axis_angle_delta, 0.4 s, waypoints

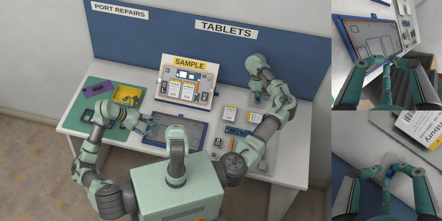R 490 -591 33, -14 -24 -96, 48 83 -28, 31, tips 0 -22 145, 23 11 146, -21 11 146. L 432 -27 98, -17 -78 -60, -13 -59 80, 14, tips 0 15 147, 13 -7 146, -13 -8 147. Base. Camera -535 202 1499, 58 -18 -79, -28 -96 0

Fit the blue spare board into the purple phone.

right position: -0.7 0.5 6.2; rotation: 0.13 0.16 0.98 0.5; gripper: 1.6; thumb: 0.0 0.0 0.0; index: -0.4 0.0 -0.1; middle: 0.4 -0.1 -0.1
left position: 0.0 0.0 0.0; gripper: 1.4; index: 0.0 0.0 0.0; middle: 0.0 0.0 0.0
base: 0.0 0.0 0.0
